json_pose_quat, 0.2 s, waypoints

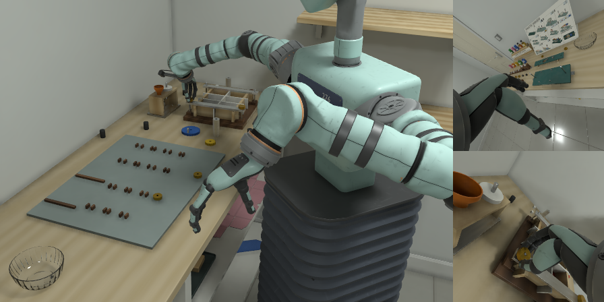R 124 -799 87, -1 0 -100, -75 -66 1, 19, tips 7 23 104, 20 55 105, 5 56 105. L 484 314 361, 0 0 -100, -100 0 0, 81, tips 13 10 103, 18 -89 104, 3 -90 105. Base. Camera 754 893 828, -38 -79 -48, -91 42 2
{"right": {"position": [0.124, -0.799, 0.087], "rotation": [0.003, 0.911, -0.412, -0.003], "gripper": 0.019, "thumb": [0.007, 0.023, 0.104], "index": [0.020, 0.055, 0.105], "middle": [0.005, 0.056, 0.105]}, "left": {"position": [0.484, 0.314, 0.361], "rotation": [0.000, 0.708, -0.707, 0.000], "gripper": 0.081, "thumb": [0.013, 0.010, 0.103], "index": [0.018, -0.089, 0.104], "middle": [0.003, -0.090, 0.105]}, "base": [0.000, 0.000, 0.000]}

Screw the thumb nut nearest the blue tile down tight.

{"right": {"position": [0.125, -0.798, 0.087], "rotation": [0.001, 0.977, -0.213, -0.001], "gripper": 0.026, "thumb": [0.008, 0.019, 0.104], "index": [0.021, 0.058, 0.106], "middle": [0.005, 0.059, 0.106]}, "left": {"position": [0.484, 0.315, 0.361], "rotation": [0.001, 0.707, -0.707, 0.000]}}
